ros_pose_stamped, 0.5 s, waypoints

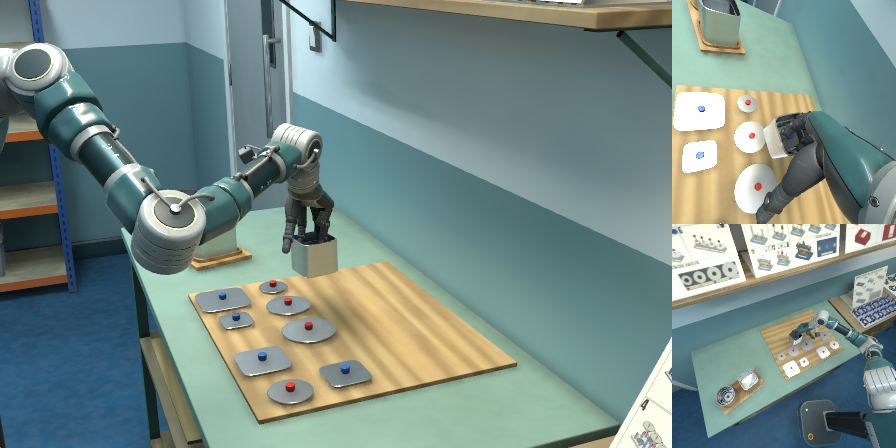R 231 -554 988, -13 10 -99, 95 -25 -15, 96, tips 16 -28 116, 24 78 128, 5 136 117, -17 78 124, -28 36 54. Base. Camera -1221 -682 1510, 95 4 -32, 3 -100 -2
pose: {position: {x: 0.2309, y: -0.5543, z: 0.9883}, orientation: {x: -0.792, y: -0.605, z: 0.022, w: 0.081}}
gripper: {position: 0.0960}
thumb: {thumb_x: 0.0156, thumb_y: -0.0280, thumb_z: 0.1159}
index: {index_x: 0.0238, index_y: 0.0777, index_z: 0.1284}
middle: {middle_x: 0.0054, middle_y: 0.1362, middle_z: 0.1173}
ring: {ring_x: -0.0170, ring_y: 0.0776, ring_z: 0.1242}
little: {little_x: -0.0277, little_y: 0.0359, little_z: 0.0541}
base: {forward: 0.0000, left: 0.0000, turn_left: 0.000}

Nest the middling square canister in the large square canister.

pose: {position: {x: 0.3262, y: -0.4785, z: 1.0036}, orientation: {x: -0.784, y: -0.616, z: 0.017, w: 0.079}}
thumb: {thumb_x: 0.0157, thumb_y: -0.0281, thumb_z: 0.1159}
index: {index_x: 0.0248, index_y: 0.0757, index_z: 0.1284}
middle: {middle_x: 0.0072, middle_y: 0.1457, middle_z: 0.1098}
ring: {ring_x: -0.0170, ring_y: 0.0721, ring_z: 0.1233}
little: {little_x: -0.0283, little_y: 0.0361, little_z: 0.0545}
base: {forward: 0.0001, left: 0.0000, turn_left: 0.000}
